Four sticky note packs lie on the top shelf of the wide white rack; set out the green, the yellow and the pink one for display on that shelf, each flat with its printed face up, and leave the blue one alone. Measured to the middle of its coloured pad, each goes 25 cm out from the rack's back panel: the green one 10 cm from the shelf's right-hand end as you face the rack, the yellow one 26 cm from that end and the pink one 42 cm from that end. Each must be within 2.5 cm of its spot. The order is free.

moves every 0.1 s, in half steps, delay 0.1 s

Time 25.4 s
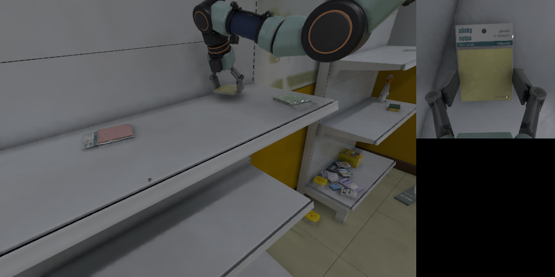C528 R517551426522592534584500446077e560510355

R507498480500486500500
R513500465500476500500
R519500455500468500500
R524502449499460498500
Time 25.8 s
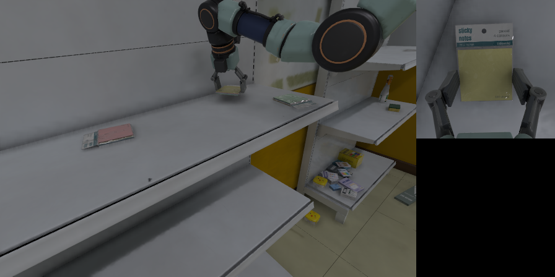C528 R519550420516592537591501458077e564513351

R523500447499452498500
R521500446499450498500
R519500450500450500500
R519500450500450500500
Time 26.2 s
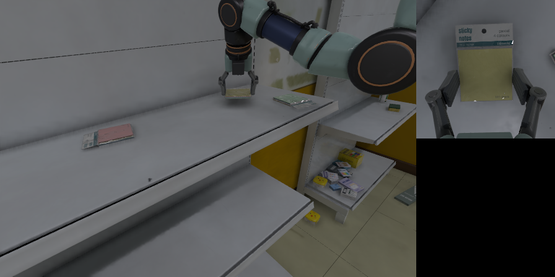C528 R523550409503592540600500492077e575521340

R521500451500450500500
R519502450499450498500
R521504449499450498500
R521506446500452500500
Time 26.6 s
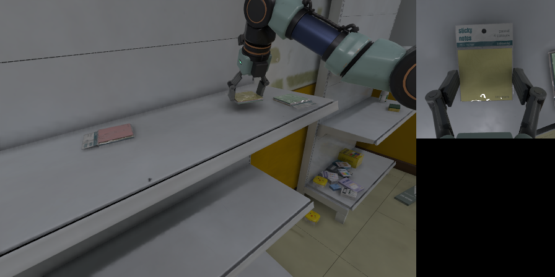C528 R528550398489592538596500529077e587525330

R523508445500454500500
R519516450500464500500
R517524459500474500500
R509526475498486501500
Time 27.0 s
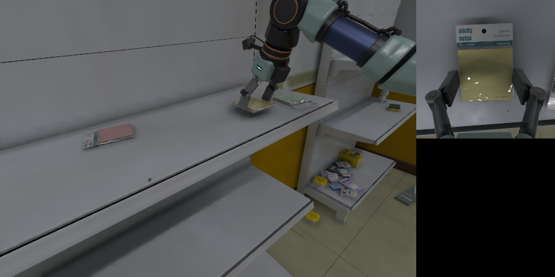C528 R532553387478592533582499557077e598526321

R503524490
R502516499
hold
hold
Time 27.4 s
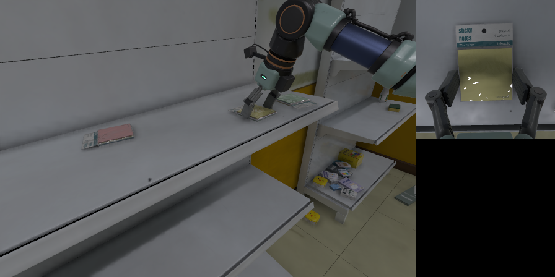C528 R533557385476592532580500560077e601526318

R500500500500500500519
hold
hold
hold
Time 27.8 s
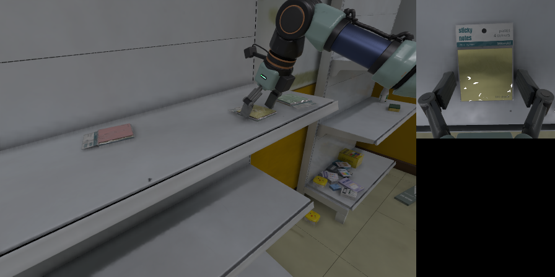C528 R533557384476592532580500560092e601526318

hold
hold
R500492500
R502478499
R484464495502494499500
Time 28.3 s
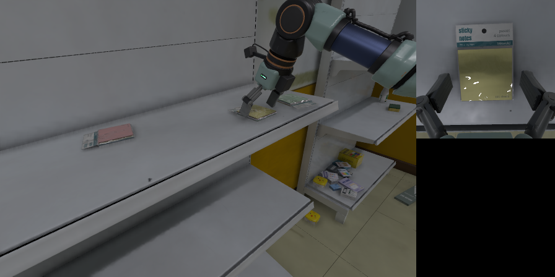C528 R533556384476592532580500560096e601526318

R455456487502484499500
R421460480502470499500
R398476475502458499500
R381490473503450500500
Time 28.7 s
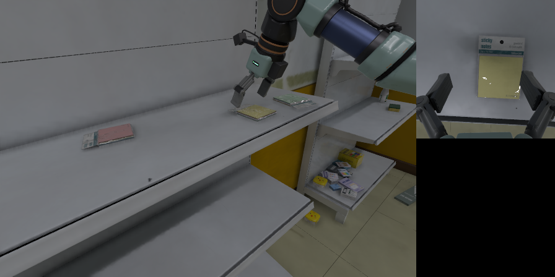C528 R524548382473591530572499569096e595526323

R374498471503444500500
R374502471504440502500
R377502471502436503500
R373500469502434503500
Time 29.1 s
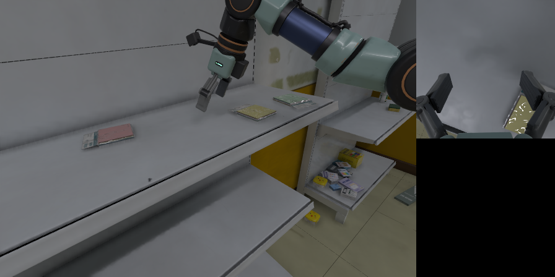C528 R498547376464591520540496591096e581524330

R374500471502436503500
R374502471502438503500
R377500471502442506500
R385500472502450506500
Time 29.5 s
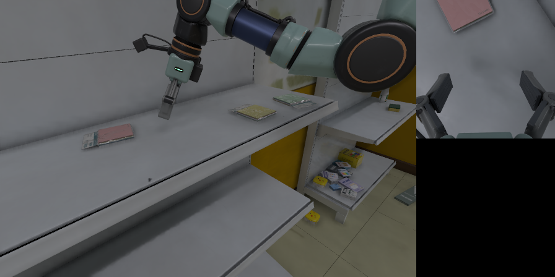C528 R471547370458591503494494600096e562517337

R395500475501458504500
R415500482501470504500
R445500487501482502500
R471500492501490502500
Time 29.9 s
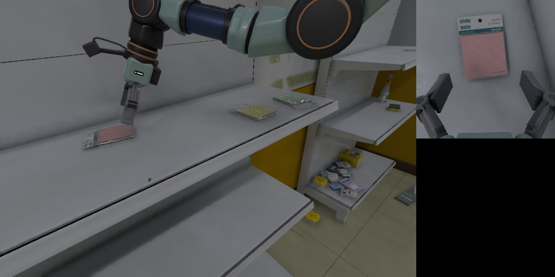C528 R449547365457590491464493593096e545505342

R488498497
R500502500
hold
hold
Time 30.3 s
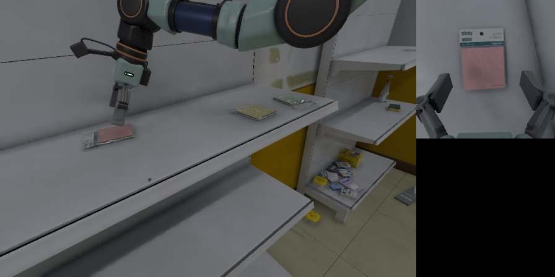C528 R445547364457589489460492591096e541502342

hold
R496510498496498498500
R492522496494498495500
R488530494492498493500
R487534493491498492500
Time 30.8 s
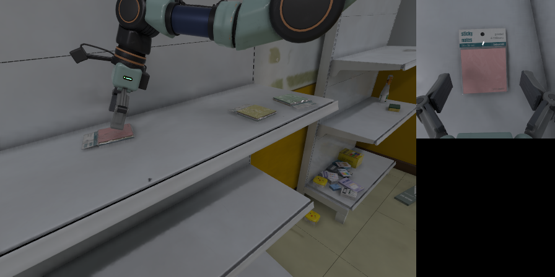C528 R444551363459590486459496591096e540500343

R488530494
R492522496
R498512497
hold
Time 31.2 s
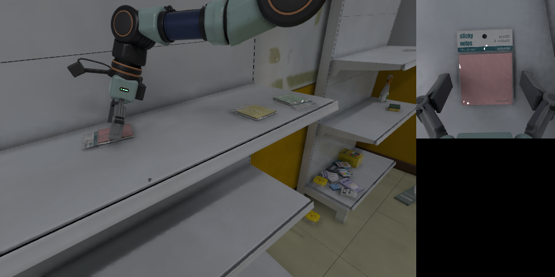C528 R442557362462591482458500591096e535494345

R500500500
hold
R500500500500500500474
hold
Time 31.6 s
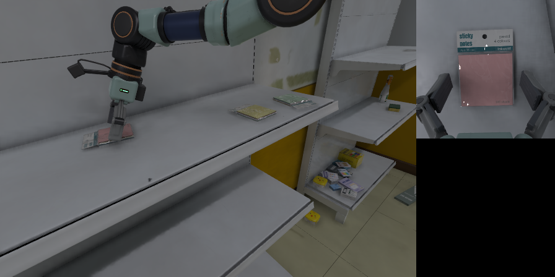C528 R442557362462591483458500591096e535494345

hold
hold
hold
hold
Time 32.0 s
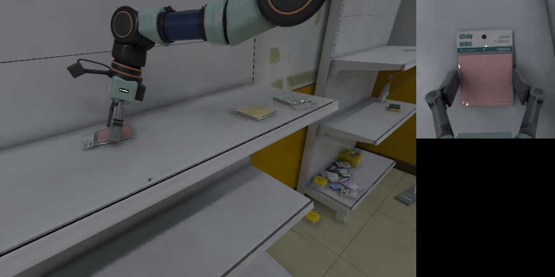C528 R442557362462591483458500591077e535494345

R500498500
R500488500500500500490
R503476500
R507472500
R512476499
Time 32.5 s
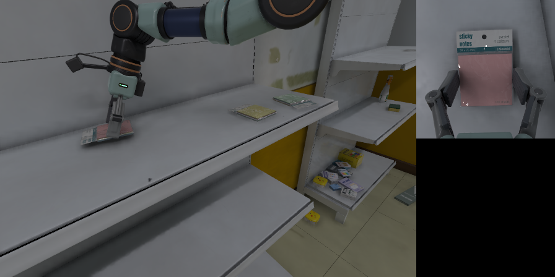C528 R442553362462591483458500591077e535495344

R510486500
hold
hold
hold
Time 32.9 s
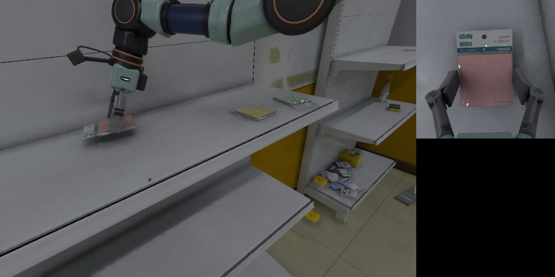C528 R444551362462591483458500591077e537497344

R510500500500504500500
R524500499500512500500
R543502500500522500500
R556500500500532500500
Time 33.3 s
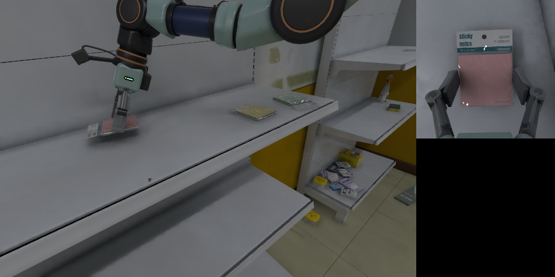C528 R447550362461591485464500593077e540500343

R563500500500542500500
R566500500500548500500
R566500500499550498500
R560502502499548498500
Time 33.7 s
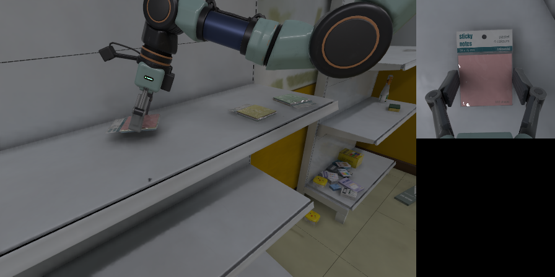C528 R461550362457590498495500600077e554512337

R557502502500548500500
R560500502500550500500
R561500501500550500500
R561500501499552498500
